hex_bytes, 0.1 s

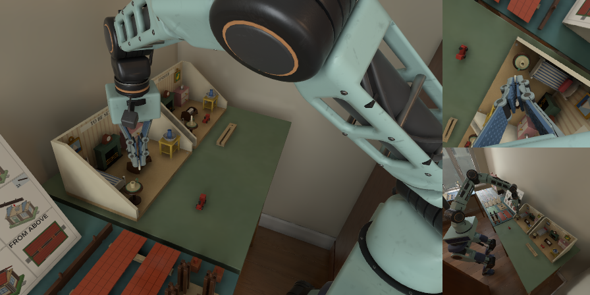R -154 424 529, -3 100 8, -91 1 -42, 3. Base. Camera 557, 6 58 81, 100 -10 0

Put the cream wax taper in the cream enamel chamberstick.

82C82D843800800800FF5800800800
